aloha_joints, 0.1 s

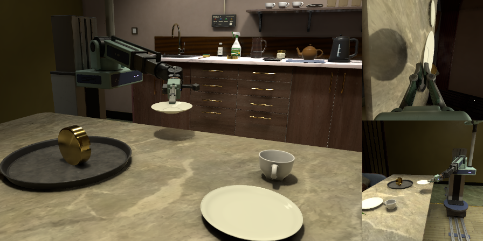R joints 24 79 65 65 -74 -45 -3, 657 -433 112, 34 -88 -33, 11 -31 94, 3. Torso joints 562. Base. Camera 1124 -1453 348, -37 89 -26, 92 39 1
[0.413, 1.377, 0.065, 0.065, -1.286, -0.777, -0.059, 0.03, 0.562, 0.000, 0.000, 0.000]

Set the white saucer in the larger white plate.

[0.411, 1.374, 0.066, 0.066, -1.293, -0.778, -0.053, 0.00, 0.562, 0.005, 0.000, 0.000]
